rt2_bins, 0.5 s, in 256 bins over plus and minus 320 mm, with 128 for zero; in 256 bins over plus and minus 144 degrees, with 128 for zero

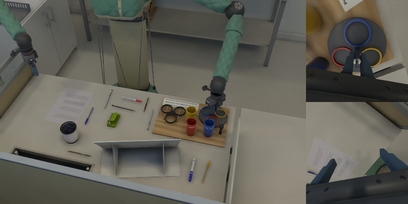R 563 -423 221, 0 0 -100, -78 -63 0, 110. L 607 691 64, 0 0 -100, -68 73 0, 16. Base. Camera 1947 601 1519, -67 -14 -72, -17 98 -3

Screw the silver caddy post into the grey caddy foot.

0 128 128 128 128 128 128 0 128 128 128 128 128 111 193 128 128 128
